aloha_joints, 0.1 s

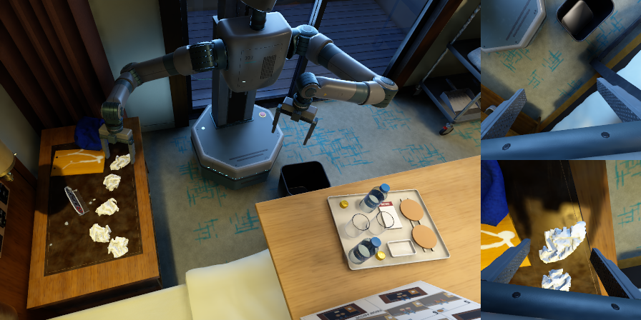R joints -48 38 64 123 60 -95 14, 196 -679 539, 21 -12 -97, 53 85 0, 109. L joints 94 20 -75 121 97 -100 58, 458 12 775, 6 -6 -100, 69 72 0, 128. Torso joints 407. Base. Camera 1103 -545 1769, -49 26 -83, 35 93 9
[1.635, 0.346, -1.306, 2.114, 1.697, -1.737, 1.018, 1.00, -0.838, 0.655, 1.125, 2.139, 1.049, -1.661, 0.247, 0.85, 0.407, 0.000, 0.000, 0.000]

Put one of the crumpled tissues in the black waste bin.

[1.634, 0.346, -1.306, 2.113, 1.697, -1.738, 1.018, 1.00, -0.823, 0.637, 1.072, 2.109, 1.007, -1.614, 0.227, 0.85, 0.407, 0.000, 0.000, 0.000]
